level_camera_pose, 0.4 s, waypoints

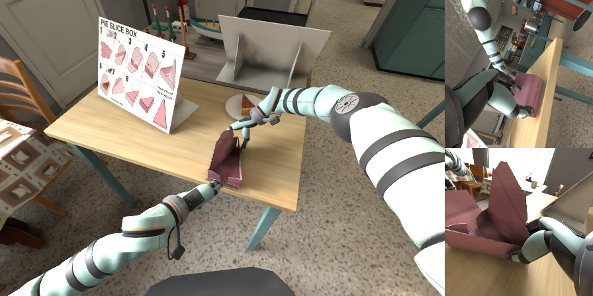R 49 524 403, -17 82 -55, -97 -5 22, 27, tips 13 19 104, 18 61 105, 4 56 106. L -24 488 231, 18 80 57, -78 47 -40, 26, tips 13 -13 104, 12 -65 105, 5 -37 62. Base. Head -6 45. Camera 556, 1 79 61, 100 -1 0
R512631351483582445403495522027t500500500i500500500m500500500 L494622308518580557422547460026t500500500i500500500m500500500 B500500500 E500500

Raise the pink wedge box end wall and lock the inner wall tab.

R512631351483582445403495522013t500511498i500494499m499495498 L498620315520587546436547439026i500498500
